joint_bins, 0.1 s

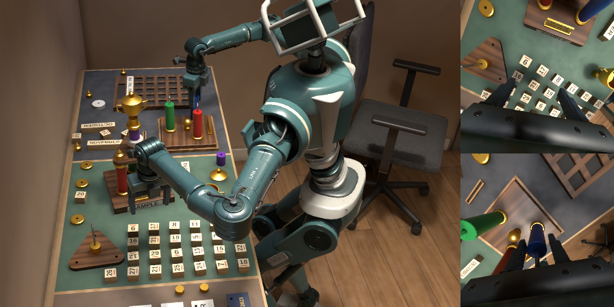R joints 88 39 -92 97 -92 87 56, 482 -165 116, 1 0 -100, 4 -100 0, 44. L joints 120 98 -118 123 -91 85 -15, 333 407 135, 11 -9 -99, -65 -76 0, 86. Torso joints 332. Base. Camera -309 1398 1202, 30 -74 -60, -91 -41 4

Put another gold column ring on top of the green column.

133 128 131 128 133 134 128 102 128 128 128 128 128 128 128 199 128 128 128 128
